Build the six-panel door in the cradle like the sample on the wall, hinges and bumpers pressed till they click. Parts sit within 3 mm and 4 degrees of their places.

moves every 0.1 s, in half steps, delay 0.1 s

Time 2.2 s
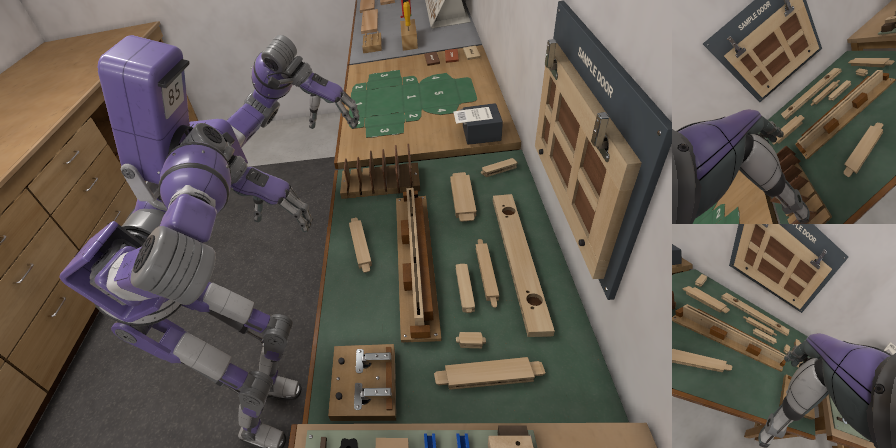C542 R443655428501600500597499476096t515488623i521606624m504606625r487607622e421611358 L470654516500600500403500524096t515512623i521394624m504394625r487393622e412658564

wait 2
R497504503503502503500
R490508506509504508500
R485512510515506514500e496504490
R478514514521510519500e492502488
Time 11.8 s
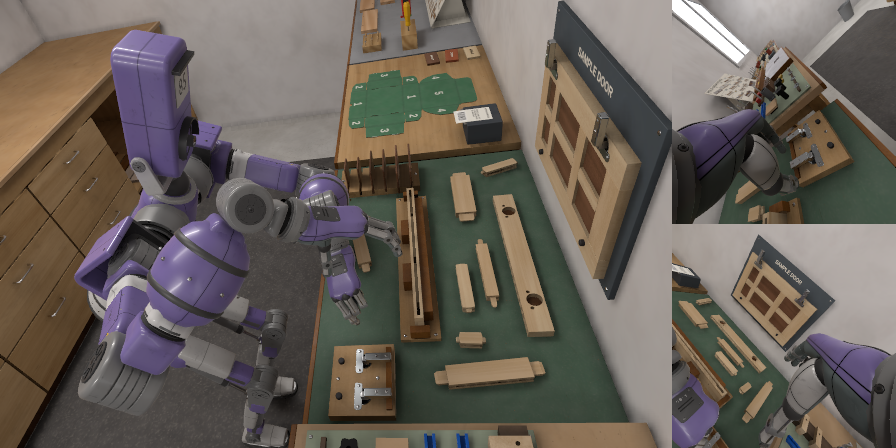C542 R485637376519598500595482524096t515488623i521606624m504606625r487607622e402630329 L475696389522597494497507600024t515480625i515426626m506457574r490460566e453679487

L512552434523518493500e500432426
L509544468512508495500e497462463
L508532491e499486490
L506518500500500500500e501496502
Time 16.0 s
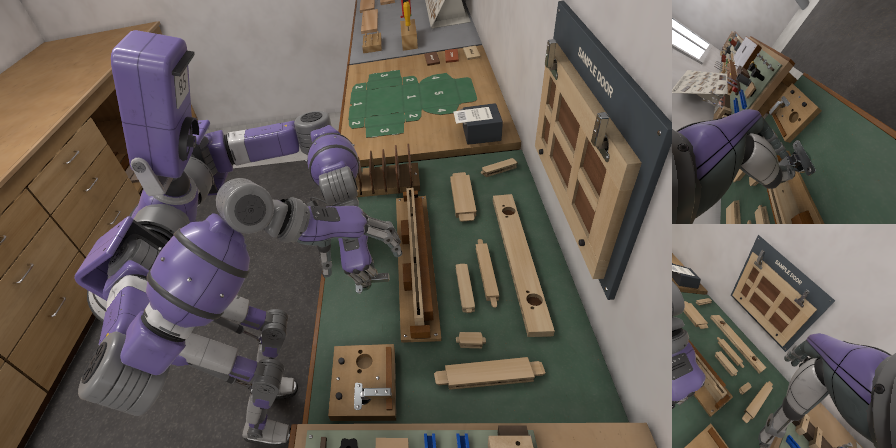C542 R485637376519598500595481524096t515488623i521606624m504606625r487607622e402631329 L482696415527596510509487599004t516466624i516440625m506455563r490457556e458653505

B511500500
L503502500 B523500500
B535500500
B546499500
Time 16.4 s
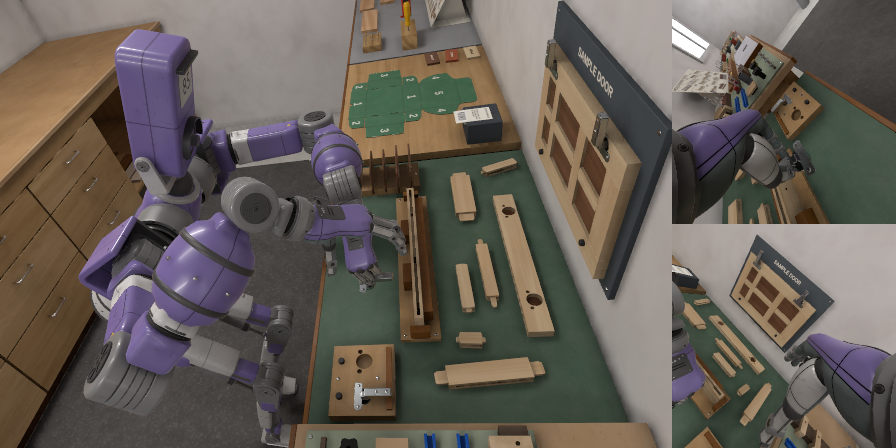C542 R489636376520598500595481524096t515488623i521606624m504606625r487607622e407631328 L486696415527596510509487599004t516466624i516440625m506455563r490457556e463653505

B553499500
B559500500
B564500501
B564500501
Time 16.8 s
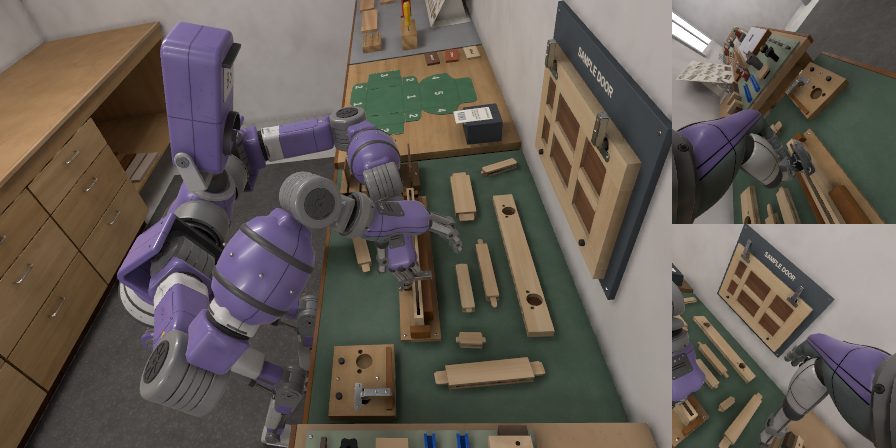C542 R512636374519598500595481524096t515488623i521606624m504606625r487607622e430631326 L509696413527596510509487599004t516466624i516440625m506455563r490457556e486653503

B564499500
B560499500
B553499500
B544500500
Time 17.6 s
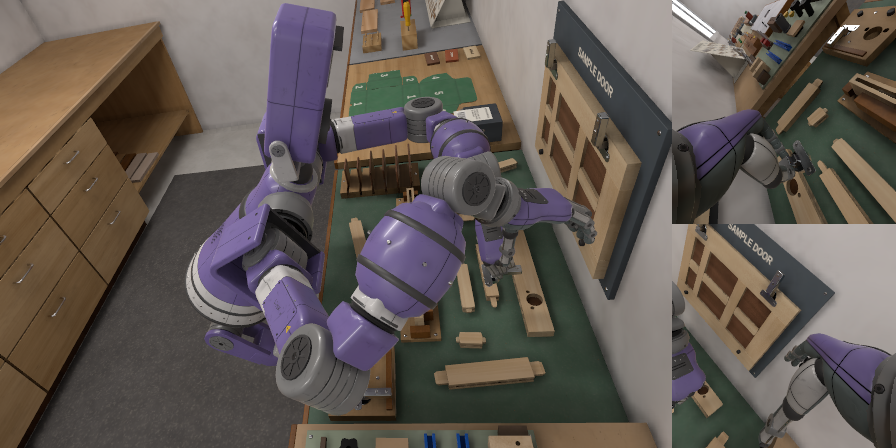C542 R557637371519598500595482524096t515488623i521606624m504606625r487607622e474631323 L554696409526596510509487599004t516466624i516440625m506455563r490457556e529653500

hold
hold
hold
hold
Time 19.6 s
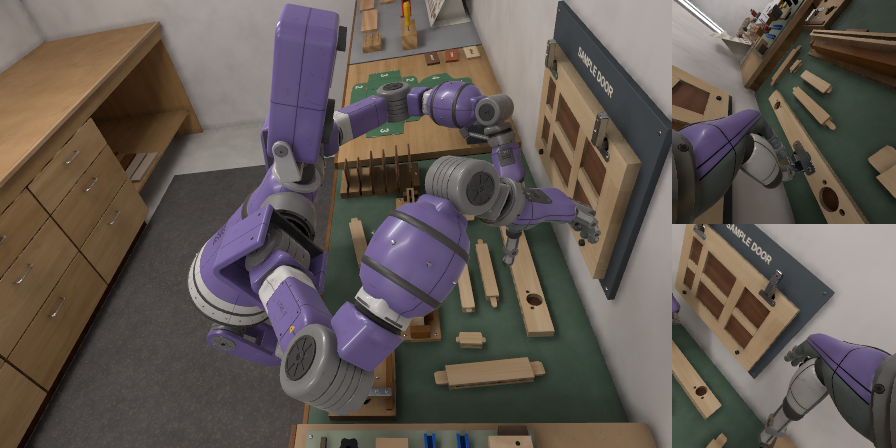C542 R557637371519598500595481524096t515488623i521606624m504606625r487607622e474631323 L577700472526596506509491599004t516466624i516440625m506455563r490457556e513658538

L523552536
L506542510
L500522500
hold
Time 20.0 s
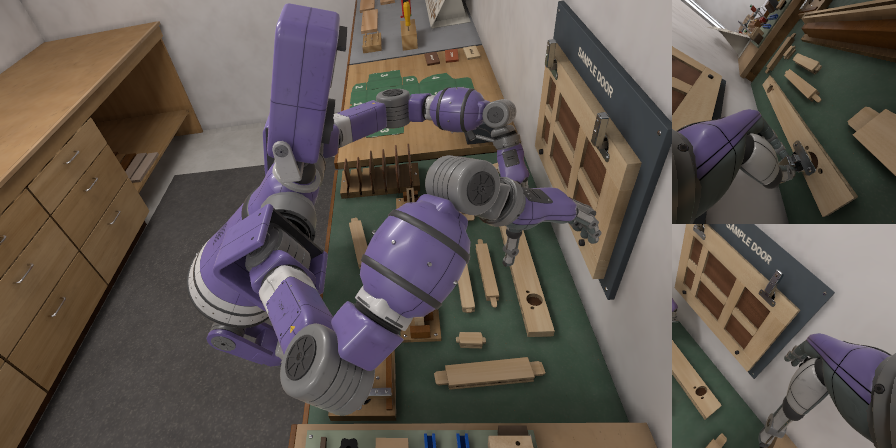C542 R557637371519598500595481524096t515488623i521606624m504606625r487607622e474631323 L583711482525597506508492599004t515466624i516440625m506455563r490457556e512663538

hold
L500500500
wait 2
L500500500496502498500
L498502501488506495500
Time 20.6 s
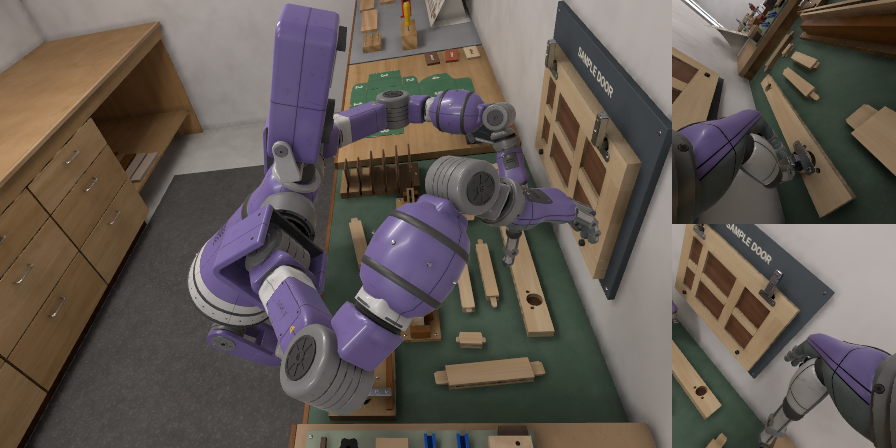C542 R557637371519598500595481524096t515488623i521606624m504606625r487607622e474631323 L583712482525597506508492599004t515466624i516440625m506455563r490457556e512664538

L497506503486506493500
L497508500
L499510498
L500512500e500498500
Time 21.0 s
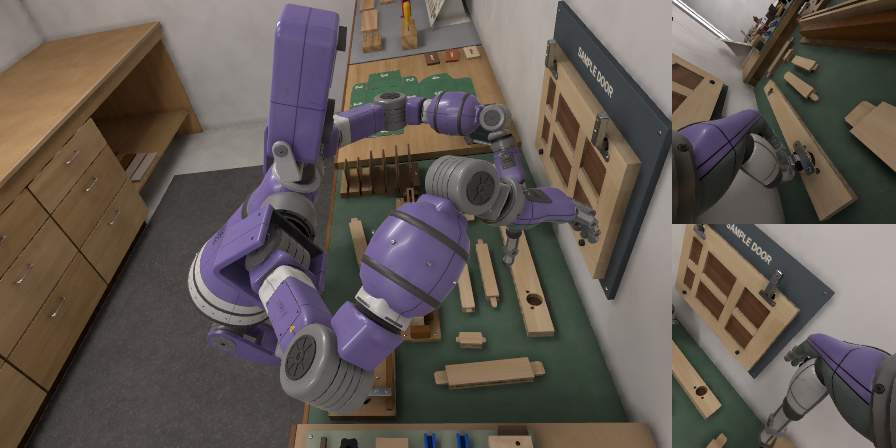C542 R557637371519598500595481524096t515488623i521606624m504606625r487607622e474631323 L582713482529596498511499599004t515466624i516440625m506455563r490457556e510666540

L500512500
L500510500
L500512500
L500512500
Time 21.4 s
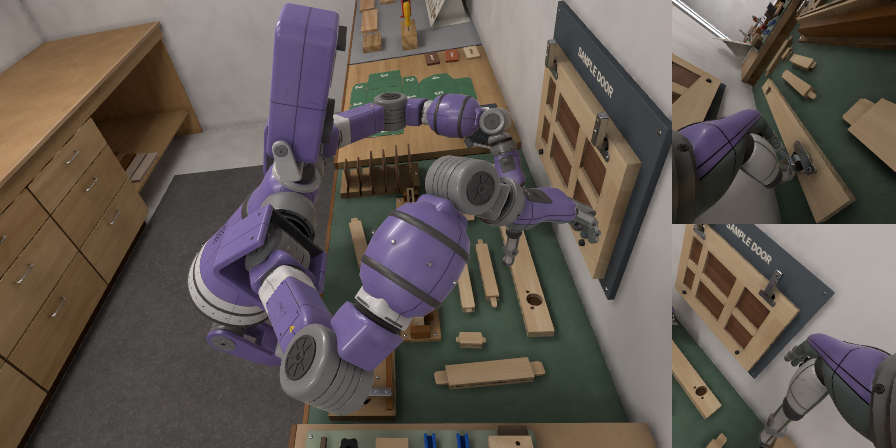C542 R557637371519598500595481524096t515488623i521606624m504606625r487607622e474631323 L582716482529596498511499599004t515466624i516440625m506455563r490457556e510666540

L500512500
hold
L500502500
hold
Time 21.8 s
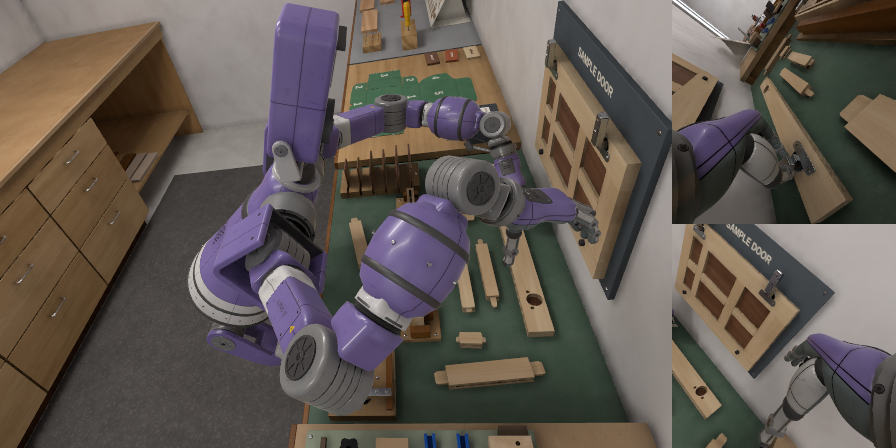C542 R557637371519598500595481524096t515488623i521606624m504606625r487607622e474631323 L582718482529596498511499599004t515466624i516440625m506455563r490457556e510667539

hold
hold
L498502501t505462480i509539477
L498506501t506456474i510544470
L500510500t506456473
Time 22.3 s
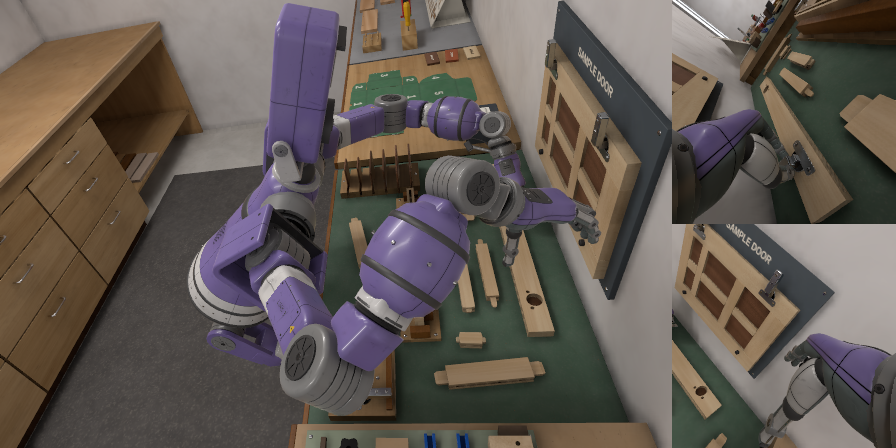C542 R557637371519598500595481524096t515488623i521606624m504606625r487607622e474631323 L582718482529596498511499599003t515466624i516440625m506455563r490457556e510667540

L500512500i511545469
L500516500t507458475
L500520500
L499524498
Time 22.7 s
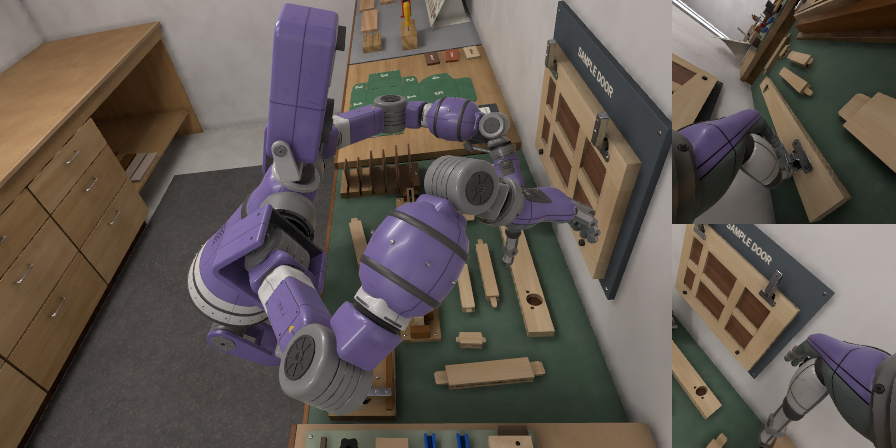C542 R557637371519598500595481524096t515488623i521606624m504606625r487607622e474631323 L582719482529596498511499599002t514464623i515438625m506455563r490457556e510668540

L499524498
L499526498t508458474i511546470
L499528498
L499530498
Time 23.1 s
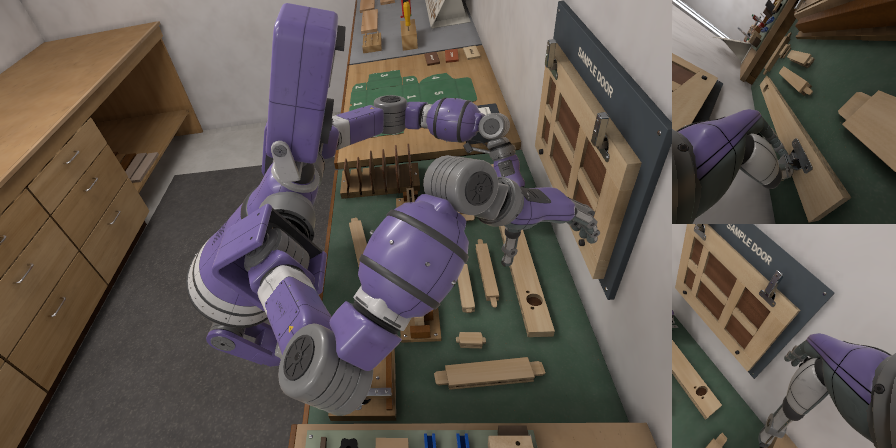C542 R557636371519598500595481524096t515488623i521606624m504606625r487607622e474631323 L583719482530595498510499599002t514463623i515438625m506455563r490457556e509668539

L499532498
L499534498
L499536498
L499540498
L499542498
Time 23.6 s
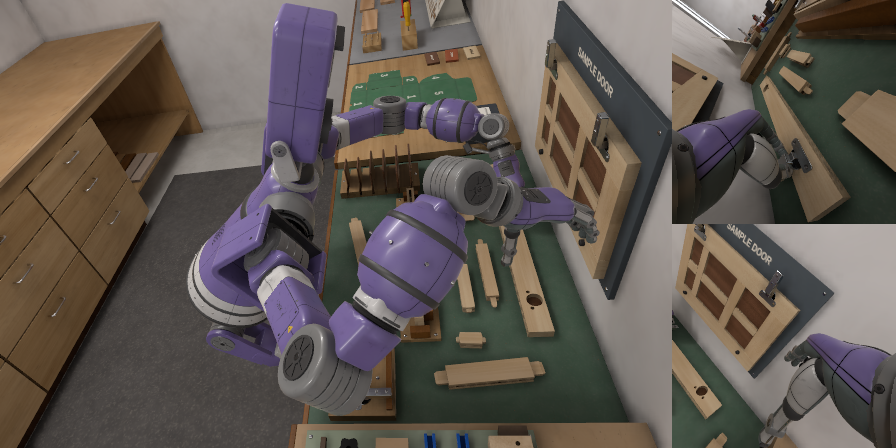C542 R556636371519598500595481524096t515488623i521606624m504606625r487607622e474631323 L583720482530595497510500599002t514463622i515438624m506455563r490457556e509668540

L499544498
L499542498
L499544498
hold
hold
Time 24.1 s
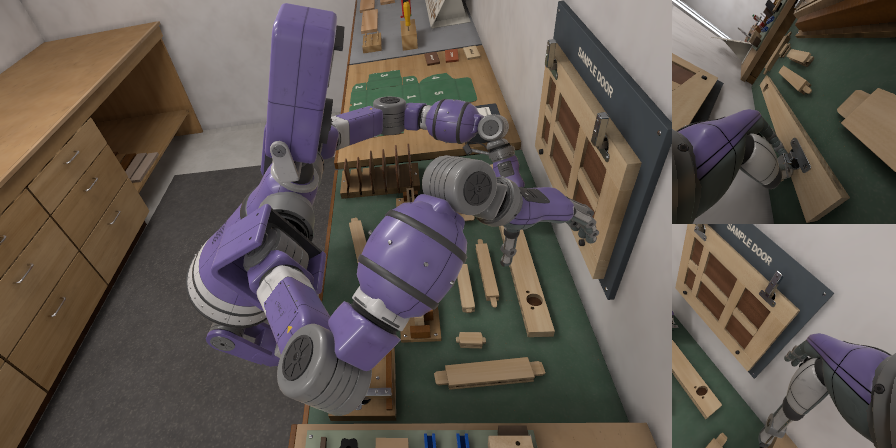C542 R556636371519598500595481524096t515488623i521606624m504606625r487607622e474631323 L583720482530595497510500599002t514463623i515438624m506455563r490457556e509669539

hold
L499524498501500502500t505471486i507533485
L498504501500500500500t501493498i501508498
L500502500t500501500i500499500
Lt500501500i500498500
Li500498500
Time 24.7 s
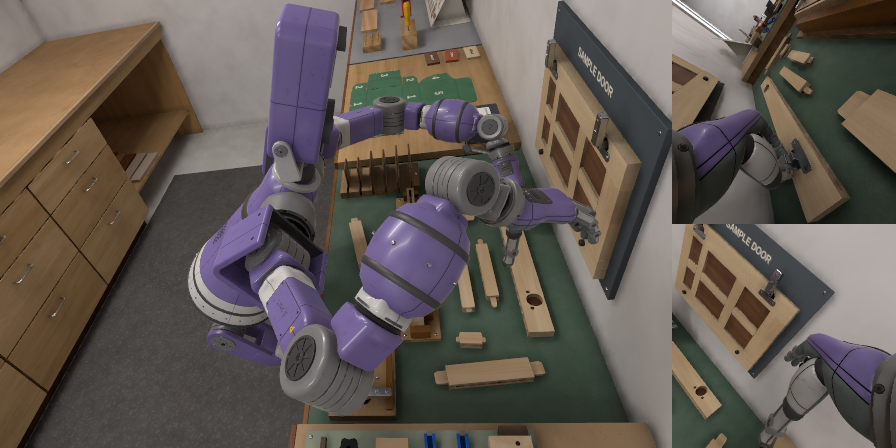C542 R557637371519598500595481524096t515488623i521606624m504606625r487607622e474631323 L583720482531595497510500599005t514466623i515436624m506455563r490457556e509669540

L500500500t500501500i500498500
L494486500t500507500i500495500m500501503r500501502
L490468498t501510501i500494501m500501507r500502506e496478511
L480446486506500498500t501508501i500496501m500502507r500503507
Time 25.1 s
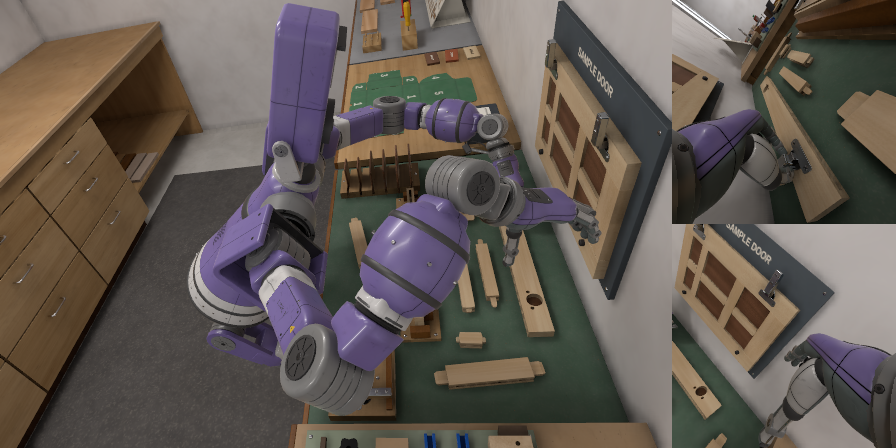C542 R557637371519598500595481524096t515488623i521606624m504606625r487607622e474631323 L582718482530595497510500599011t514470623i515432625m506456564r490458557e508667541

L472432471513500494500t501503501i500500501m500501507r500502506
L468432451521502490500i500502500m500500505r500500504
L470442441525502489500m500500502r500500503
L477458449519500491500m500499502
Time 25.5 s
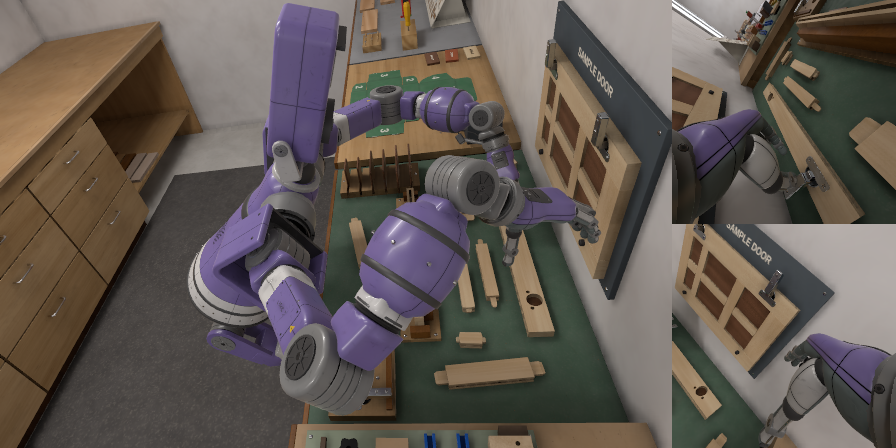C542 R557637371519598500595481524096t515488623i521606624m504606625r487607622e474631323 L577706477535594505510491599017t515475624i515430626m507457572r490460564e508661543

L486474465512498495500
L493486482506500498500
hold
hold
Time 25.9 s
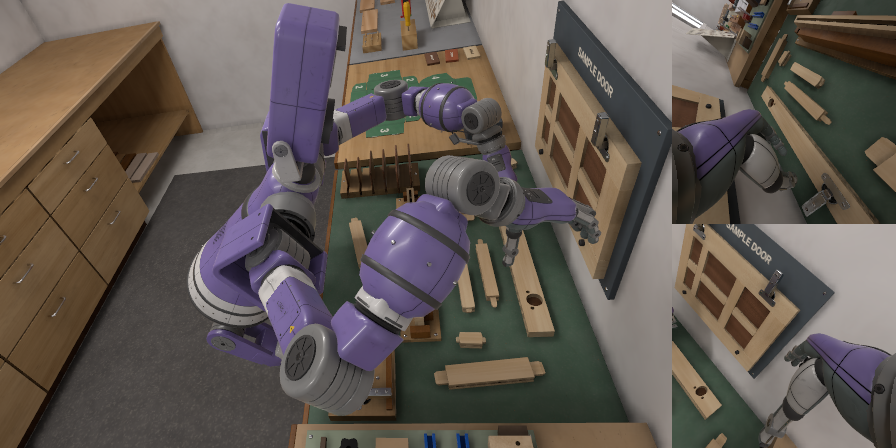C542 R557637371519598500595481524096t515488623i521606624m504606625r487607622e474631323 L574699469539591515510479597017t515475624i515431625m507456574r490460566e512657539

L500500500500500500500
R500492500e506504500 L500492500e500502497
R498478501e515502503 L500478500e499504493
R498464501e517494504 L502466499e498498491
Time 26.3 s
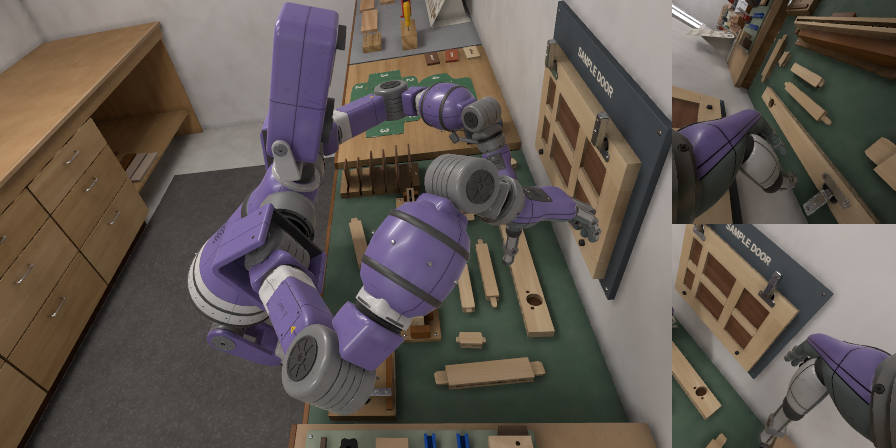C542 R557635371519598500595481524096t515488623i521606624m504606625r487607622e475631323 L573698469539591515510479597017t515475624i515431625m507456574r490460566e512657539

R500456500e518486506 L500456500e499490490
R499450498499500498500e521482509 L500450500502500499500e499486490
R498452501e515478508 L501450502e498480491
R500462500e508474506 L500462500e496478493
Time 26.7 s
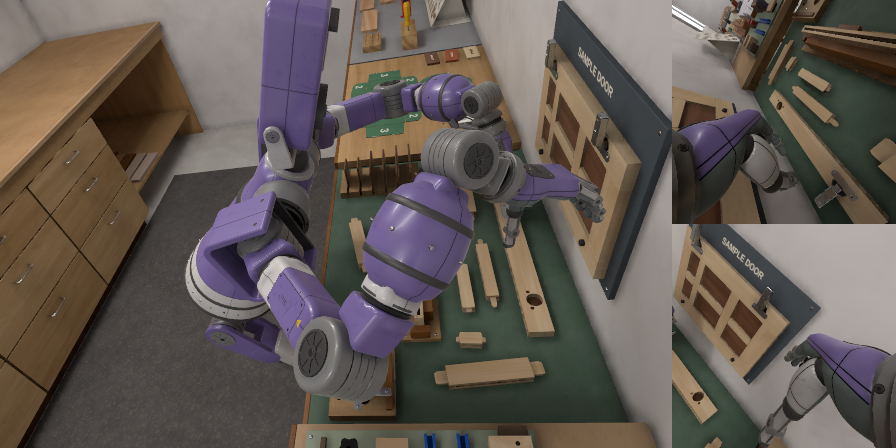C542 R557624371520598500595480524096t515488623i521606624m504606625r487607622e480627325 L574686469540590515510479597017t515475624i515431625m507456574r490460566e512654536

R500464500e507472505 L500464500e496476493
R500458500e507470505 L500458500e496472493
R500458500e505470506 L500460500499500498500e496470493
R500458500e505470506 L502460499e495470491
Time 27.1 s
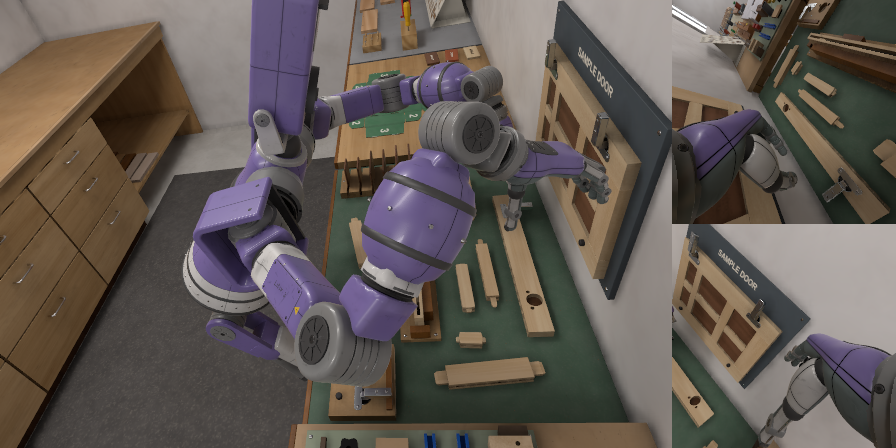C542 R556616371520598500595481524096t515488623i521606624m504606625r487607622e481622326 L574678469540590515510479597017t515475624i515431625m507456574r490460566e511650535

R500458500e504470507 L500458500e495468491
R500458500e504468507 L500456500e496466490
R500464500e504472507 L500464500e495470488
R500464500e502472509 L500464500e494470487
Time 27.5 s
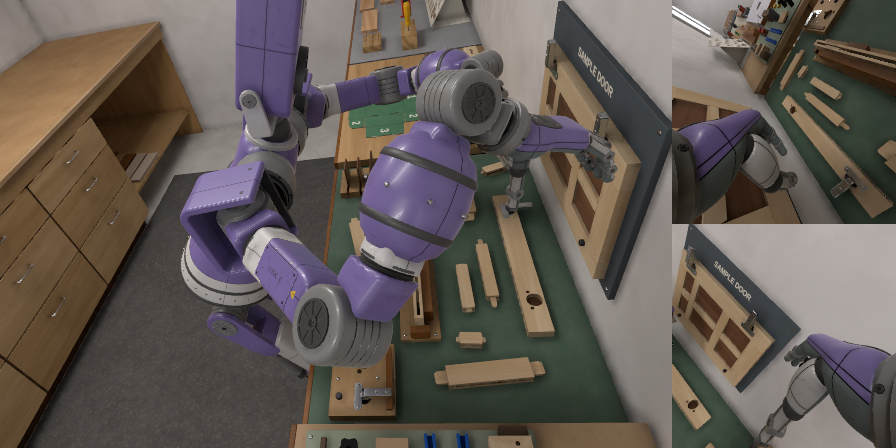C542 R556606371520598500595481524096t515488623i521606624m504606625r487607622e482613328 L574668469541590515509480597017t515475624i515431625m507456574r490460566e510641533

R502468499e502474509 L500468500501500502500e491470487
R503480500e499480508 L499482498e490476485
R504498502500500503500e504498507 L500498500500500503500e491496487
R503506500e508510506 L500504500
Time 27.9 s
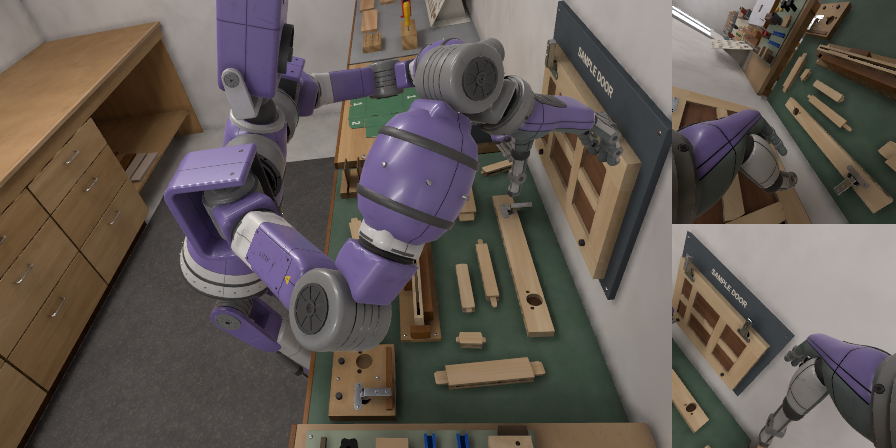C542 R557601371520598500595481524096t515488623i521606624m504606625r487607622e482609329 L574663469540590515510479597017t515475624i515431625m507456574r490460566e508636530

Re505508503
R500494500 L500494500
hold
hold
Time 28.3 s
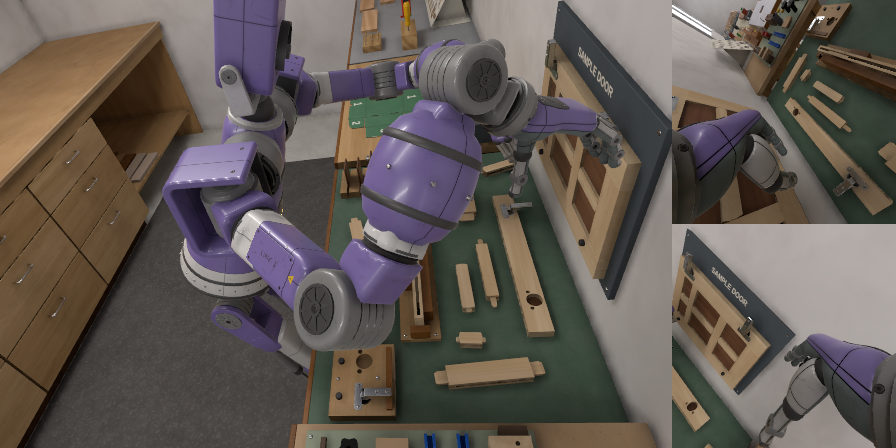C542 R557602371519598500595482524096t515488623i521606624m504606625r487607622e483610330 L573664469539591515510480597017t515475624i515431625m507456574r490460566e508637529

Rm500497500
Ri498500500m500480498r500487501
Ri496500500m500453483r500460494
Ri495500500m502444459r502439468
Rm502461454r503449451
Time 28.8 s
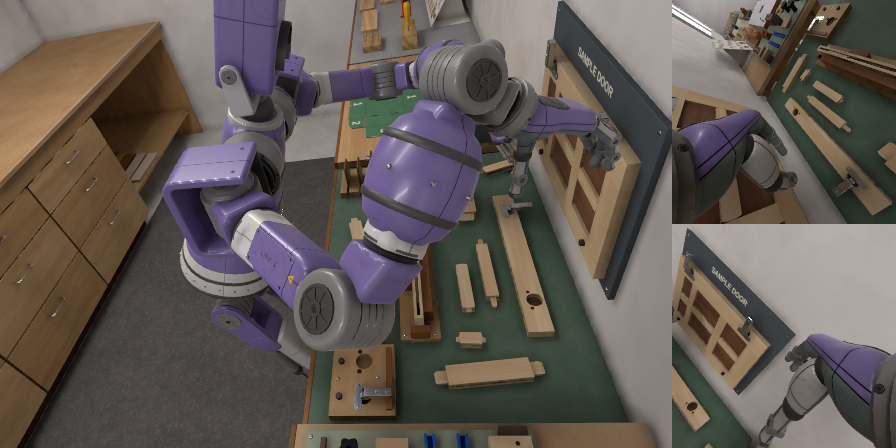C542 R557602371519598500595482524085t515488623i518606624m504570616r487578620e483610330 L573664469539591515510480597017t515475624i515431625m507456574r490460566e508637530

Ri498500500m502485467r503476453
hold
hold
R486512496499496498500t500501500i500499500
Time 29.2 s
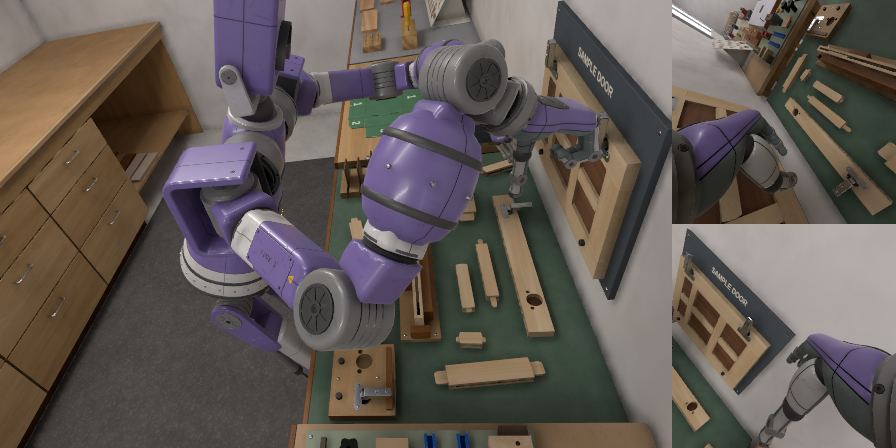C542 R557602371519598500595482524072t515488623i516605624m506544575r490540569e483610330 L573664469539591515510480597017t515475624i515431625m507456574r490460566e508637530

R469528495497490497500t500506501i500493501r500500499
R448546489495484497500t500511501i500489501
R433560487495478497500t500515501i500486501
R422574486495474497500t500513500i500486500
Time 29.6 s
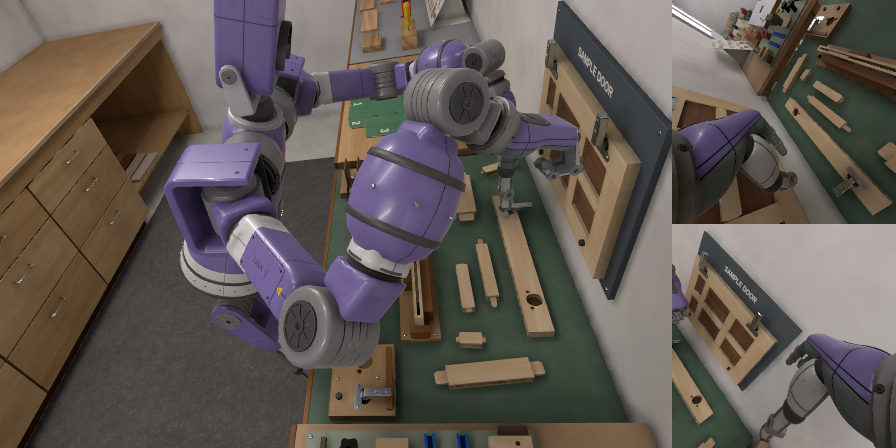C542 R551608369521598499593481531062t515494624i516598625m506544575r490540566e476614325 L574664469539591515510480597017t515475624i515431625m507456574r490460566e508637530

R416580485492472497500t500512500i500487500
R416582485492472497500t500513500i500487500
R416584488493474498500t500504500i500496500
R414588489492472499500t500514499i500488499m500500498r500500499e347426500
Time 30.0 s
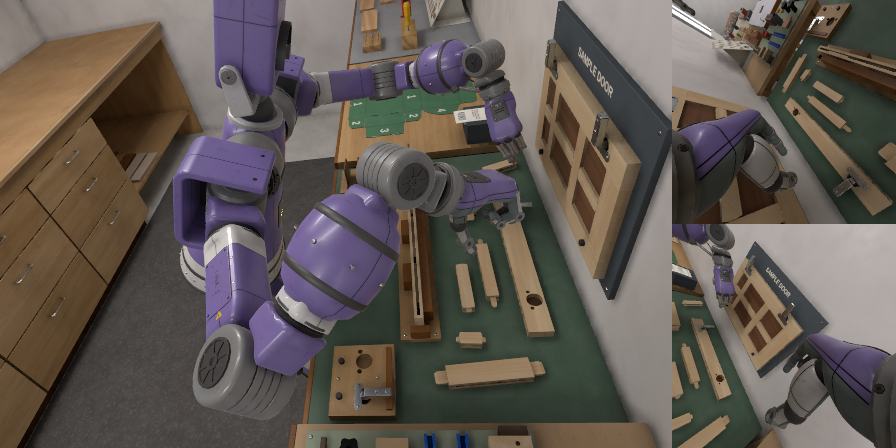C542 R531627366525597497583480552034t515512624i516579625m506544574r490540566e439612315 L574664469539591515510480597017t515475624i515431625m507456574r490460566e508637530

R417588490490472498500t499500500i500498500m500499500r499500500e370428517
R421586489492474499500t500503500i500496500e393446523
R419592488490472501500t500503500i500496500m500500501
R421592489490470501500t502524495i502477494m500500498r500500498
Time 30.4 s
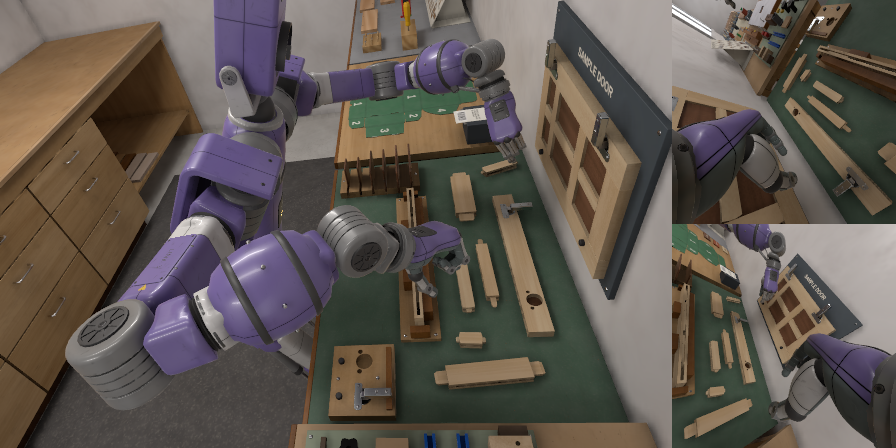C542 R513646364526596495570484570027t515516624i516574625m506543574r489540566e415599320 L574664469539591515510480597017t515475624i515431625m507456574r490460566e508637530

R426592490490470501500t500501500i499501500m500501500r501500500
R427594492489468502500t500496501
R428594490487468503500
R431596491488464505500i500504501
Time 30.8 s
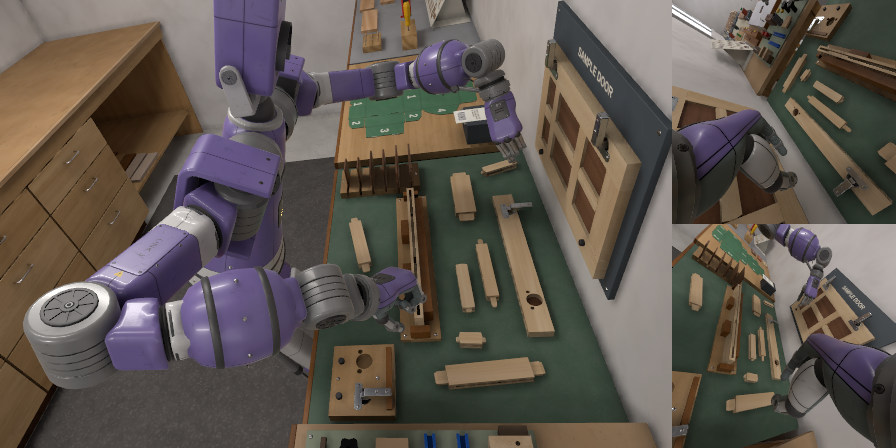C542 R499664362528596494555489583018t515524624i515570625m506544574r490540566e407598323 L573664469539591515510480597017t515475624i515431625m507456574r490460566e508637530

R434596491487462506500
R437600491487460506500
R441602490485458507500
R451598492487462509500
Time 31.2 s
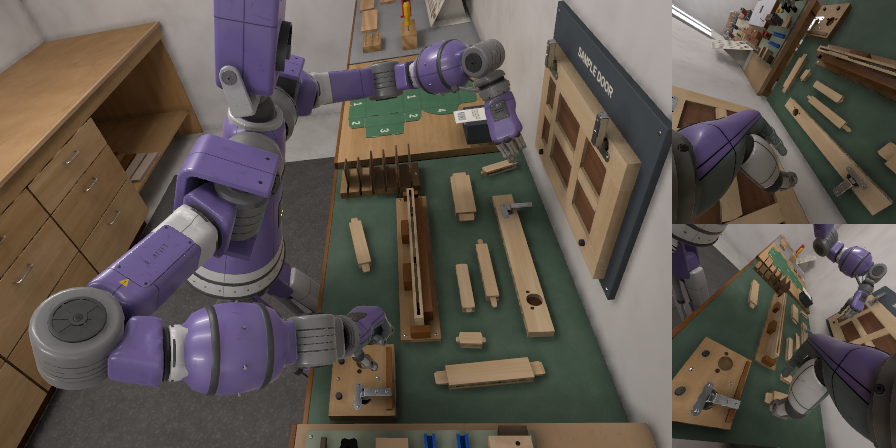C542 R483689359526596492527500596024t515520625i515574626m506544574r490540566e409602322 L573664469539591515510480597017t515475624i515431625m507456574r490460566e508637530

R464590494488468508500
R480568496494480505500
R493546498
R497522500
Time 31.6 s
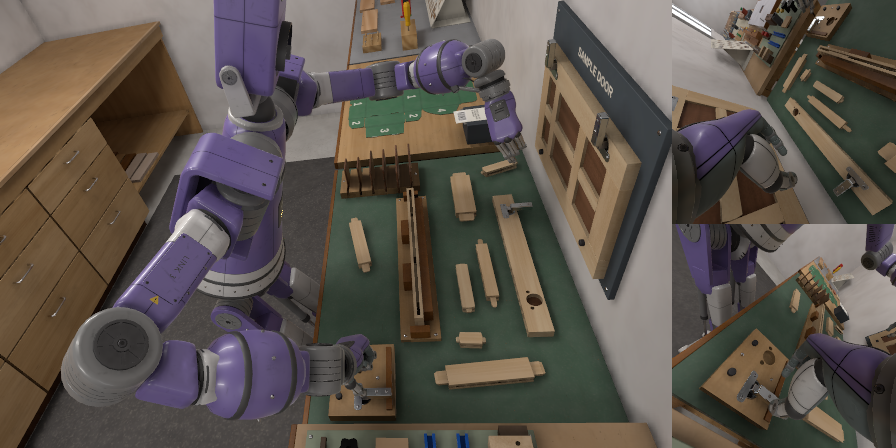C542 R476705358524597491507507599024t515520625i515574626m506544574r490540566e416606318 L574664469539591515510480597017t515475624i515431625m507456574r490460566e508637530

hold
R500500500
hold
hold
R500510500t500507500i500495500
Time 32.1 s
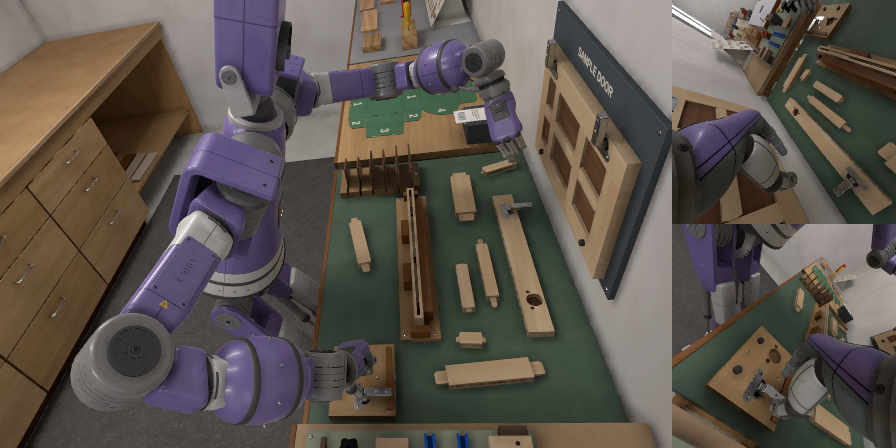C542 R476708358523597491507507599024t515520625i515574626m506544574r490540566e418607318 L574664469539591515510480597017t515475624i515431625m507456574r490460566e508637530

R500522500499500498500
R501532502497502500500t500506500i500494500
R501538502t500505500i500494500
R501534502t500505500i500494500
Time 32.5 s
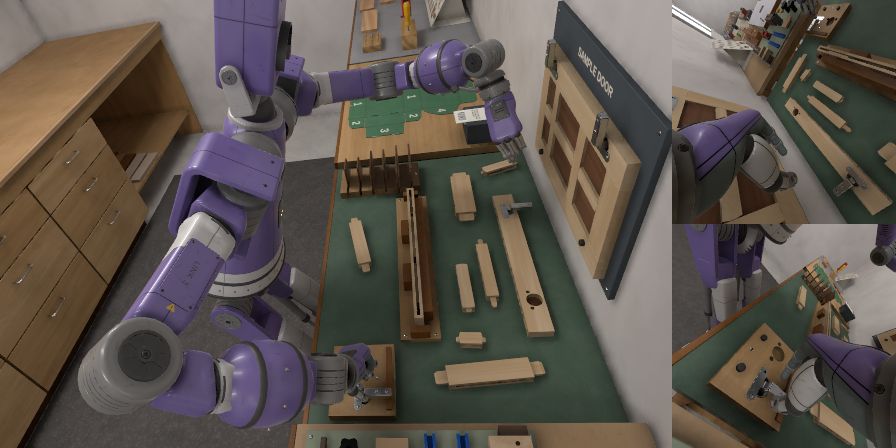C542 R476713359523597490508508599015t515526625i515568626m506544574r490540566e422610317 L573664469539591515510480597017t515475624i515431625m507456574r490460566e508637530

R502522499t500505500i500494500
R502512499t499505500i500494500
Rt499505500i500494500
Rt500501499i500498499
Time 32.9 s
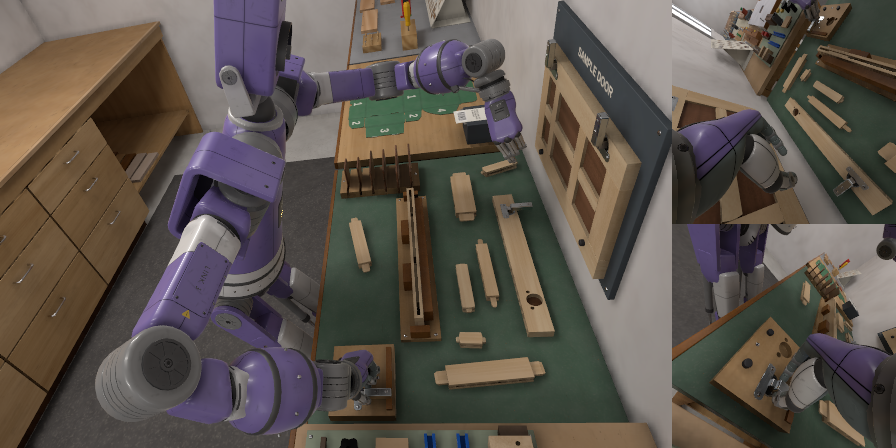C542 R477717359523597490508508599007t515531625i515562626m506544574r490540566e425612316 L573664469539591515510480597017t515475624i515431625m507456574r490460566e508637530

Rt501513496i502486495m500500499r500500499
Rt503525490i505475489m500500497r500500497
Rt504533485i507467484
Rm500500497r500500497
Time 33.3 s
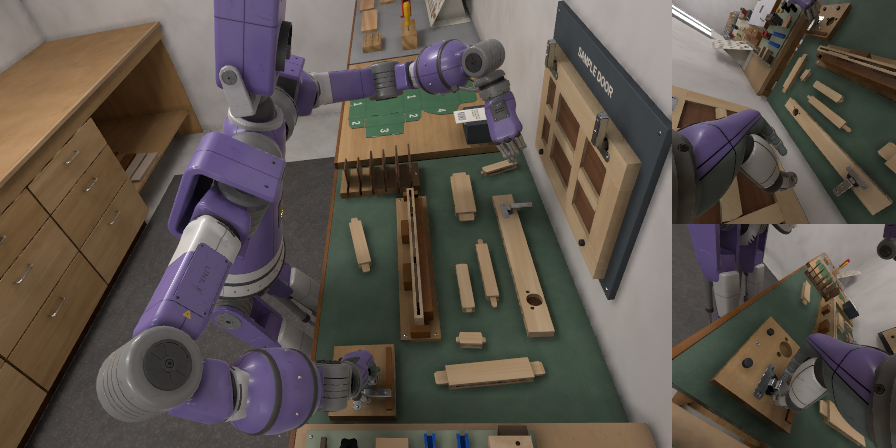C542 R477717358523597490508509599004t515533624i515561625m506544573r490540565e425612316 L574664469539591515510480597017t515475624i515431625m507456574r490460566e508637530

Rm500500497r500500497
Rm500500497
Rm500500497r500500497
R500498500
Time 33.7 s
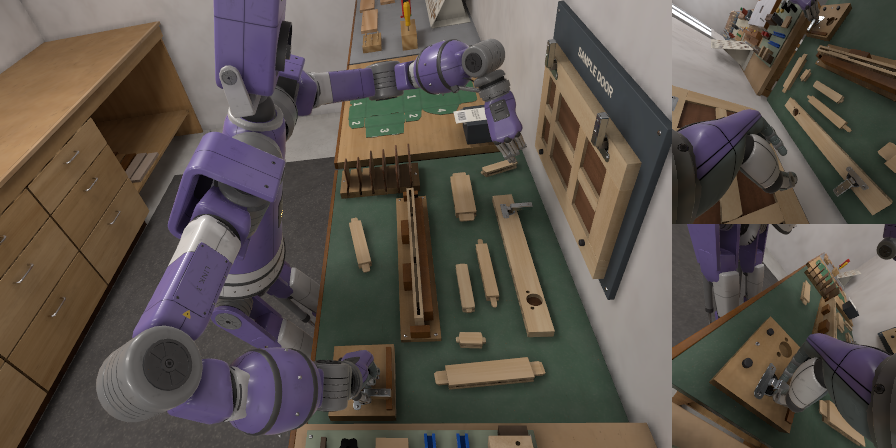C542 R477717358523597490508508599004t516534624i515560625m506544569r490540561e425612316 L574664469539591515510480597017t515475624i515431625m507456574r490460566e508637530

R500488500m500500497r500501497
R500472500
R503452500
R508436503m500500497r499501498e461476510
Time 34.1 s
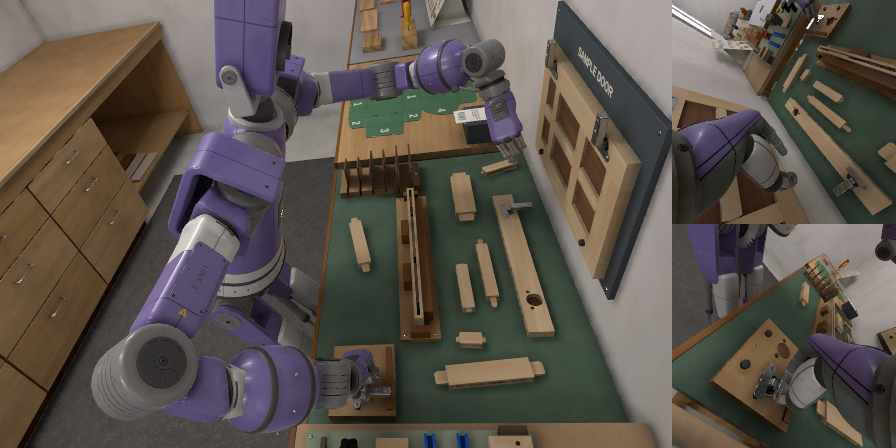C542 R477715358523597490508509599004t516534624i515560625m506545566r490541558e423610316 L574664469539591515510480597017t515475624i515431625m507456574r490460566e508637530

R535432520e480492504
R568436536
R593450547
R605464552
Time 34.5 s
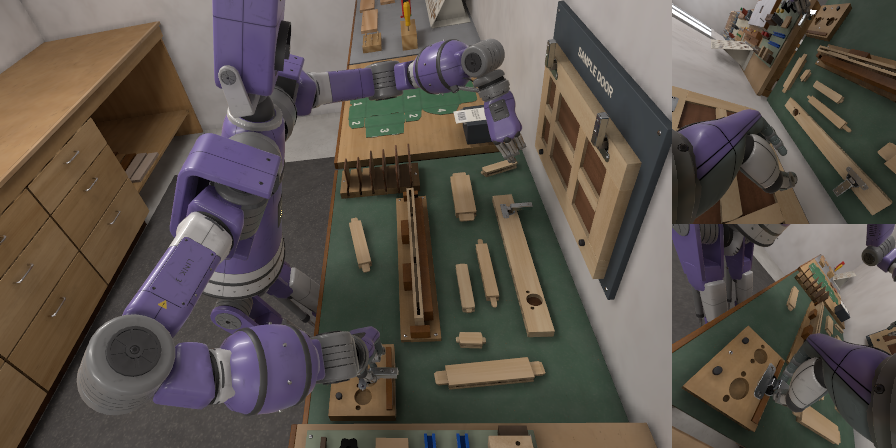C542 R487699364523597489508509599004t516534624i515560625m507545563r489542556e424611316 L573664469539591515510480597017t515475624i515431625m507456574r490460566e508637530

R608476555
R611482555
R610488553
R610494553
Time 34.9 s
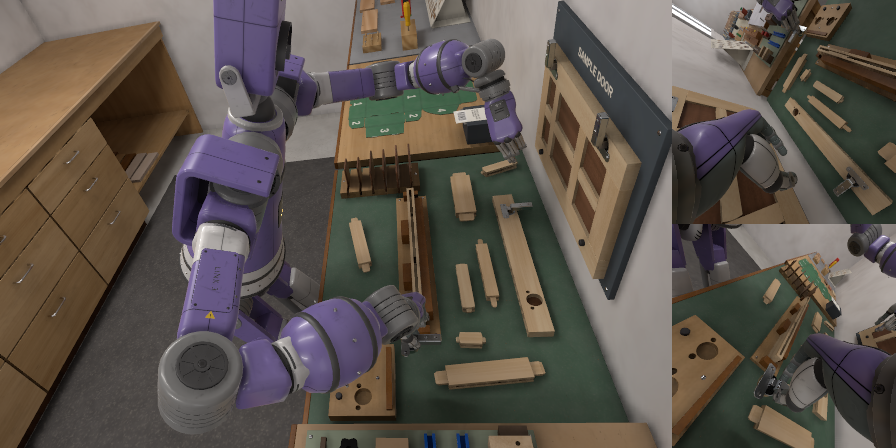C542 R510694375523597490508509599004t516534624i515560626m507545563r489542556e447622316 L573664469539591515510480597017t515475624i515431625m507456574r490460566e508637530

R612498554
R612500554e611530539
R611504552e606522546
R610508551e601524556
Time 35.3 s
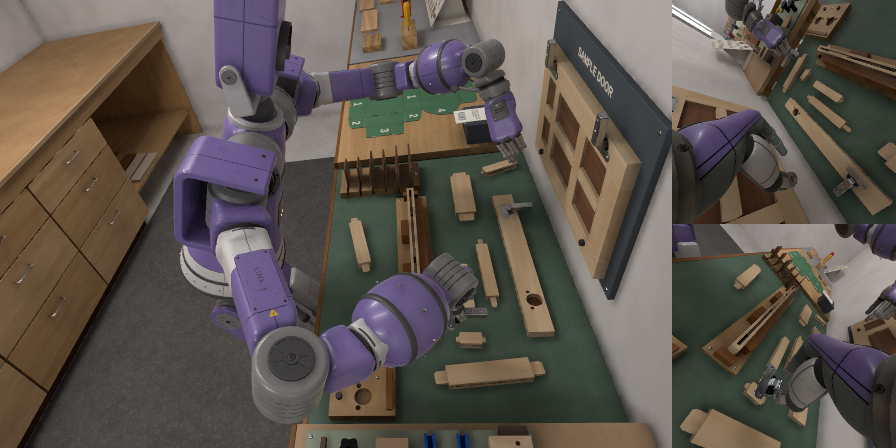C542 R532694386523597490508509599003t516534624i515560625m507545563r489542556e466628322 L574664469539591515510480597017t515475624i515431625m507456574r490460566e508637530

R610514553e596526565
R608518552e590524573
R608528552e585526583
R606536549500500497500e577528592
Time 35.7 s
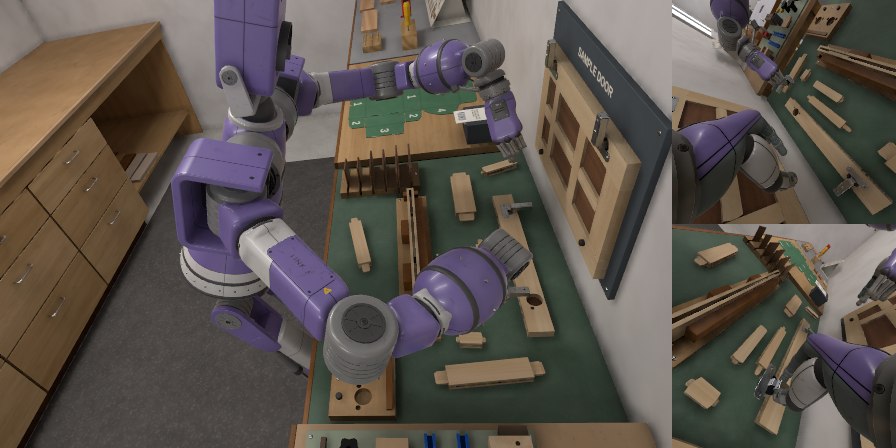C542 R555697397523597490508509599003t516534624i515560625m507545563r489542556e487633336 L574664469539591515510480597017t515475624i515431625m507456574r490460566e508637530

R586548539e559530589
R567558529e544532581
R540558516e524530558
R513546502
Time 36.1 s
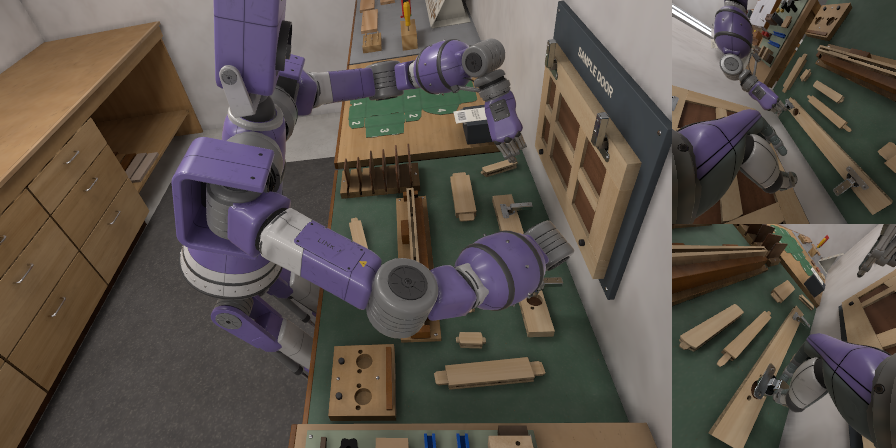C542 R575706407523597490508508599003t516534624i515560626m507545563r489542556e501640356 L574664469539591515510480597017t515475624i515431625m507456574r490460566e508637530

R502522496 L500498500
R497510497
hold
hold
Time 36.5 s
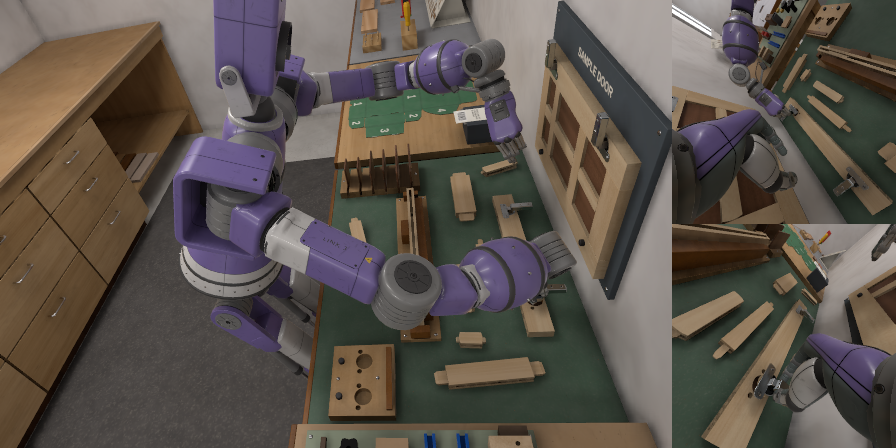C542 R577712407523597490508508599003t516534624i515560626m507545563r489542556e502643360 L574664469539591515510480597017t515475624i515431625m507456574r490460566e508637530

hold
R499500498502498499500
R500502497507492496500
R499504496513488497500
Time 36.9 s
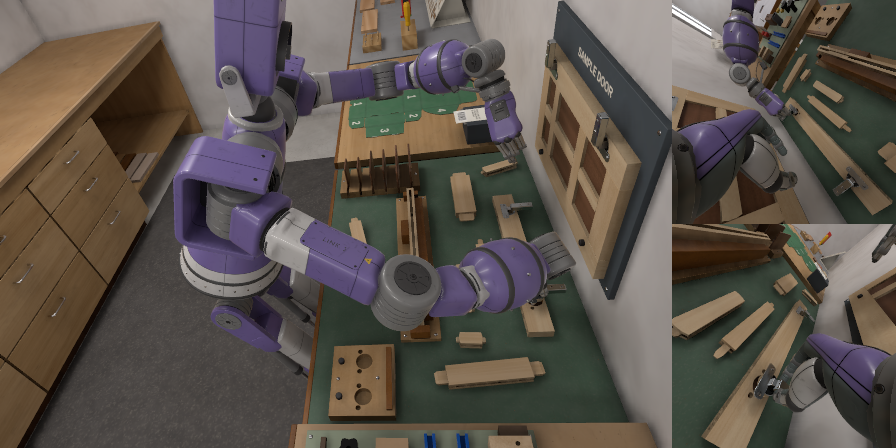C542 R577712407525597493505506600003t516534624i515560626m507545563r489542556e501644359 L574664469539591515510480597017t515475624i515431625m507456574r490460566e508637530

R497508497510492496500
R499508498
R500510500
R500512500
